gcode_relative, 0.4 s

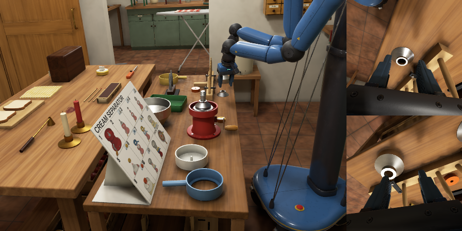R 343 -422 113, 23 -12 -97, 49 87 1, 55. L 401 -204 82, 1 -27 -96, 100 5 0, 49. Base. Camera 840 1378 664, -8 -90 -42, -99 12 -6

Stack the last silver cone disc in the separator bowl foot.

T1 G91 G1 X-13.4 Y-33.4 Z-7.0 A0.1 B-0.2 C-0.5 S55.1
T2 G91 G1 X0.1 Y-30.2 Z-12.5 A0.7 B0.0 C-2.1 S49.0
